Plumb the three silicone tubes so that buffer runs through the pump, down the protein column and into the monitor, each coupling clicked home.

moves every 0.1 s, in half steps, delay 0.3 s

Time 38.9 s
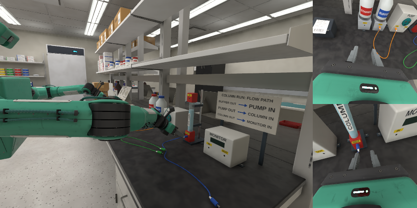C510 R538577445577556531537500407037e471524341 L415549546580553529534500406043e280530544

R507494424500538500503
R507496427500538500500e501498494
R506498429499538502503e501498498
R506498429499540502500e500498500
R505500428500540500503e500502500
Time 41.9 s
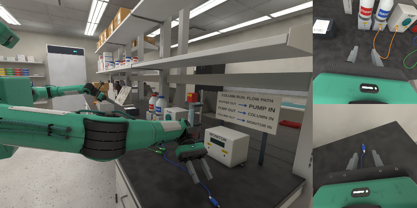C510 R544584361527558423405500467044e470532332 L415549546580553529534500406043e280530544

R513530468
R505524484
R500518493500500500497
R499508497
hold
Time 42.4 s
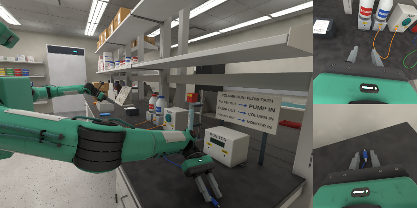C510 R549593350530558424407500463033e470535327 L415549546580553529534500406043e280530544

R497504498502500501470
hold
hold
hold
hold
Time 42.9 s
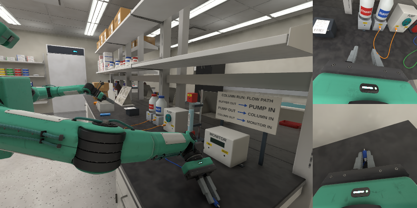C510 R549594350530558424407500463013e469536327 L415549547580553529534500406043e280530544

hold
R500488504502496501500
R499472516502492501500
R500450531500488500500
R498444541500482500500
R500456542500472500500
R503474537500466500500e500478488
R504486535501464498500e499480486
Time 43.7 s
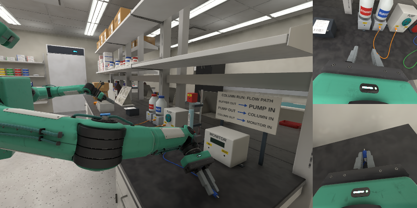C510 R550587355535558427410500457013e470534326 L415549546580553529534500406043e280530544

R502490539501462498500
R502492539500462500500
R503492542500462500500
R503494542500462500500
R503492542500462500500
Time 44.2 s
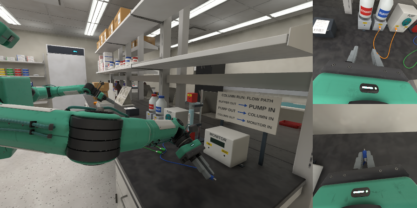C510 R550582364554558439425500433013e469528322 L415549546580553529534500406043e280530544

R503492542501462498500
R500494542501462498500
R500496542500462500500
R499496544502462501500
R498498546503462499500
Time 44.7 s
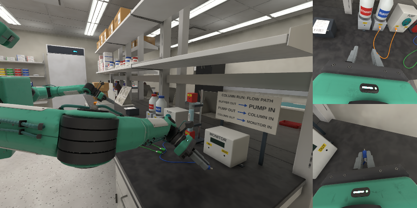C510 R551581377573558464456500410013e468526317 L415549546580553529534500406043e280530544

R498498546501462498500
R498500548500462500500e499496494
R498500548500462500500e499494497
R496500549500462500500e499498497
R494504548501462498500e499502497
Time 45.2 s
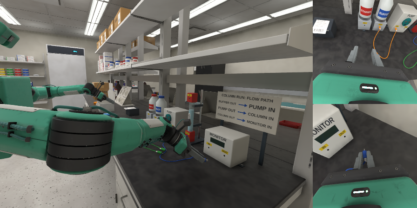C510 R551580389581558491489500401013e467526312 L415549546580553529534500406043e280530544

R495504546503462499500
R497504547502462501500
R498502546500462500500
R499504544501464498500
R508506540503472499500
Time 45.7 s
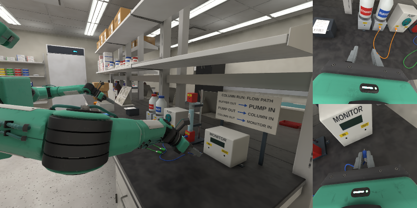C510 R551582403579558519523500403013e467525311 L415549546580553529534500406043e280530544

R517508537500480500500
R526510530500490500500e511496542
R530508521e510500544
R520502510
hold
